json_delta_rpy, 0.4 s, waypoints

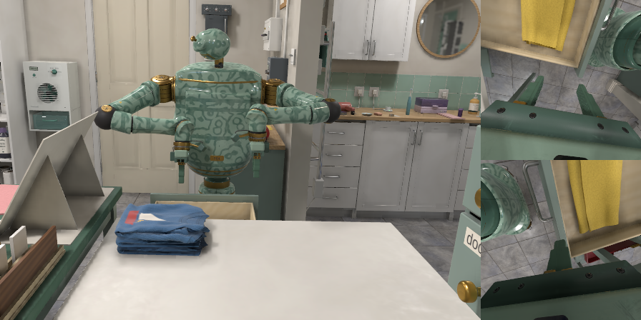R 323 -138 823, 22 0 -98, 98 1 22, 0. L 411 149 894, 0 1 -100, -100 0 0, 65. Base. Camera 1900 22 1346, -96 4 -26, 4 100 3

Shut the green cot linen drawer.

{"right": {"position": {"x": -16.8, "y": 1.8, "z": -6.2}, "rotation": {"roll": 0.1, "pitch": -0.8, "yaw": 0.1}}, "left": {"position": {"x": -7.0, "y": 5.6, "z": 5.9}, "rotation": {"roll": 0.1, "pitch": 0.2, "yaw": 0.0}}}
